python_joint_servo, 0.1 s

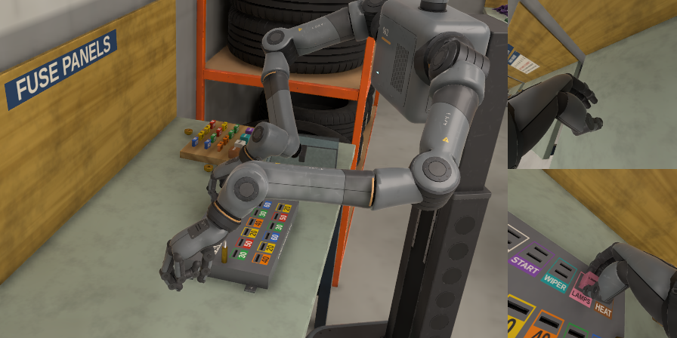R joints 65 29 -99 96 31 -80 126, 535 -5 67, -1 2 -100, 89 -45 -2, 24, tips 16 26 123, 25 66 125, 6 67 124, -14 43 56. L joints 27 52 -23 81 40 -58 29, 667 437 168, -1 1 -100, -98 -17 1, 30, tips 17 -24 124, 26 -70 125, 6 -70 124, -13 -40 67. Torso joints 802. Base. Camera 740 1327 872, -18 -87 -46, -98 18 5
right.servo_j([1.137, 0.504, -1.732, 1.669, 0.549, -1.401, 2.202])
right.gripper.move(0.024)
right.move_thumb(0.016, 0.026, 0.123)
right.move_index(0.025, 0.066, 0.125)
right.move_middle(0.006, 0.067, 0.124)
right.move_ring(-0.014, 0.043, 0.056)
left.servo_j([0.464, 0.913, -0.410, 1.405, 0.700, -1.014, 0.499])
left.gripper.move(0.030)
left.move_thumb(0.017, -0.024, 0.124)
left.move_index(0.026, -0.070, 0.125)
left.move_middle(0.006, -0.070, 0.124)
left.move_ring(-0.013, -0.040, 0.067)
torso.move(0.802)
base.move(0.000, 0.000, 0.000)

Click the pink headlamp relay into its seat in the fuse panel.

right.servo_j([1.137, 0.506, -1.732, 1.674, 0.549, -1.403, 2.201])
right.gripper.move(0.025)
right.move_thumb(0.016, 0.025, 0.123)
right.move_index(0.025, 0.067, 0.125)
right.move_middle(0.006, 0.068, 0.124)
right.move_ring(-0.013, 0.043, 0.056)
left.gripper.move(0.031)
left.move_thumb(0.017, -0.023, 0.124)
left.move_index(0.025, -0.071, 0.125)
